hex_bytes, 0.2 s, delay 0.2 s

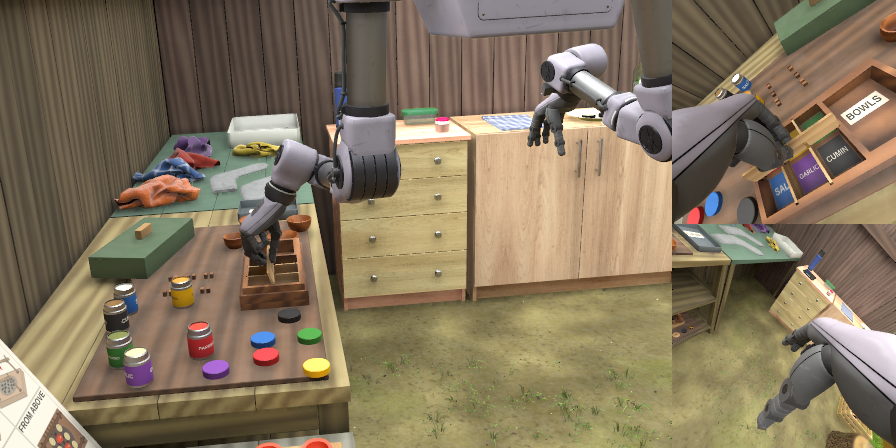R 475 356 1592, 0 100 0, -26 0 97, 96, tips 15 -12 123, 26 105 124, 5 106 125, -16 106 122, -40 102 103. L -168 517 1367, 18 98 3, 98 -18 5, 0, tips 15 -41 123, 21 -53 125, 5 -53 125, -12 -43 56, -28 -40 51. Base. Camera 600, -2 31 95, 100 5 0

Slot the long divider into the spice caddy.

80080080080080080000080080080080080080080080080080080080080080080080E82280C92C7E0807FFF800800800800800800800800800800800800800800800800800800
